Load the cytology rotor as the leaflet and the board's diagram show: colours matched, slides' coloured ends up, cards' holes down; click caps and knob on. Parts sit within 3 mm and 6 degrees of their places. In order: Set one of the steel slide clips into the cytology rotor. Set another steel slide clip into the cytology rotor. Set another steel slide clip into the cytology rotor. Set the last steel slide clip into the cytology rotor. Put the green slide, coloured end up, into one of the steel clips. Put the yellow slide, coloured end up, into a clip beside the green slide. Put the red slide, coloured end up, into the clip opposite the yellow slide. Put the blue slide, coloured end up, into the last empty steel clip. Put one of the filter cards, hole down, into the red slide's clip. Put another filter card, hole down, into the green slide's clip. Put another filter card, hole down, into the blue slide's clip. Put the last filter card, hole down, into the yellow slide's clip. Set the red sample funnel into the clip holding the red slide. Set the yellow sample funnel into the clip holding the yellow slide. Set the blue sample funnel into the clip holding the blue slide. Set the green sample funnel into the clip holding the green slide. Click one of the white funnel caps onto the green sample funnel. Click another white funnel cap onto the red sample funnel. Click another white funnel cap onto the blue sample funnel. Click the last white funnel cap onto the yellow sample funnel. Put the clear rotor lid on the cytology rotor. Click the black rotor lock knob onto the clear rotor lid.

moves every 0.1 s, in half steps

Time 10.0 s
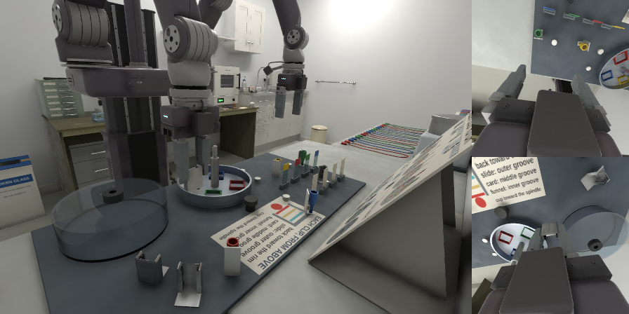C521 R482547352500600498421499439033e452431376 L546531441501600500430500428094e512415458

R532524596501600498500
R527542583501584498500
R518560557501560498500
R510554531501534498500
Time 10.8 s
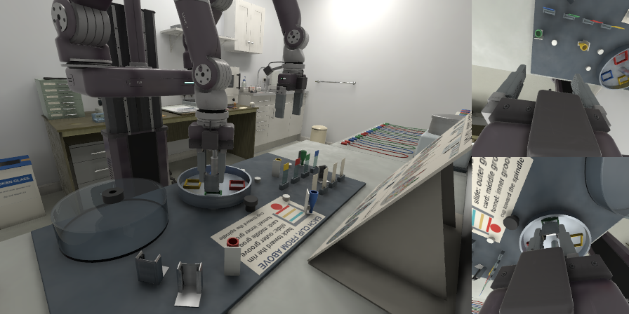C521 R489559370500600499400500501033e461439385 L546531441501600500430500428094e512415458

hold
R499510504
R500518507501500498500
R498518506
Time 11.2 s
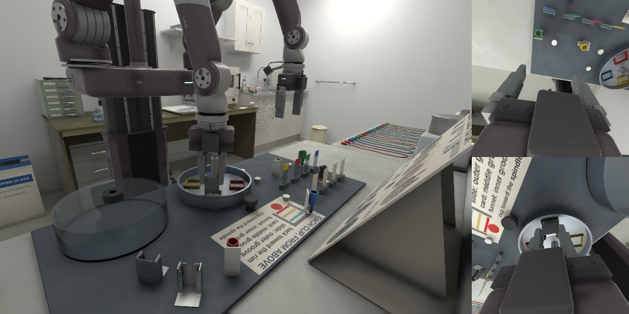C521 R489561371500600499400500501033e462441385 L546531441501600500430500428094e512415458

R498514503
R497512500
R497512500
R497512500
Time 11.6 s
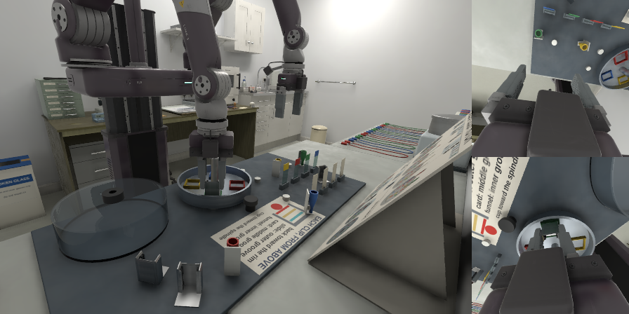C521 R489564371501600499400501501033e462443384 L546531441501600500430500428094e512415458

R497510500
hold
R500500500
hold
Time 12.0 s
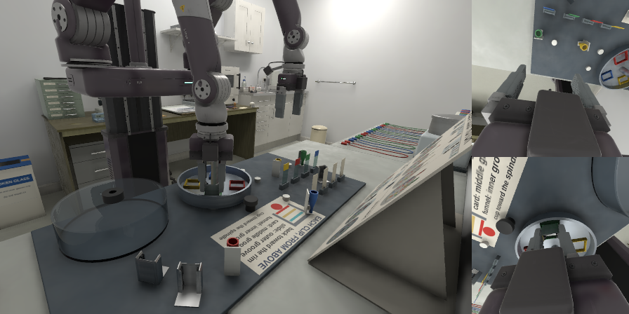C521 R489566371501600499400501501033e463444384 L546531441501600500430500428094e512415458

hold
R497500500500500500510
hold
hold
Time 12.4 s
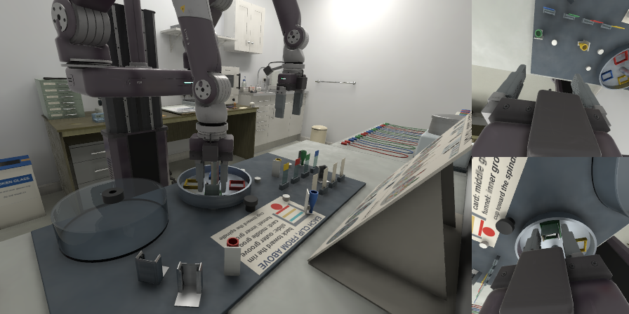C521 R489566371500600499400500501043e463445384 L546531441501600500430500428094e512415458

hold
R497492500 L498500499500494500460
R498470499500498500500 L510506485500460500460
R494446491500490500500 L521514471500424500460
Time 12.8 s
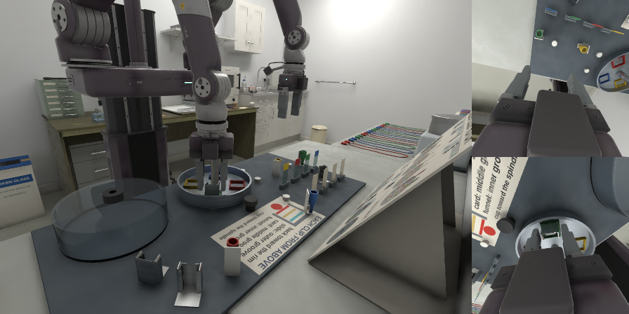C521 R489564371501600499400501500043e462443384 L547531439500600500439500421061e513416458

R477436464500458500500 L527518463500406500486
R458436435500424500500 L528520461500402500500
R446442417500404500500 L528518461500402497500
R443446411500396503500 L528518461500402497500
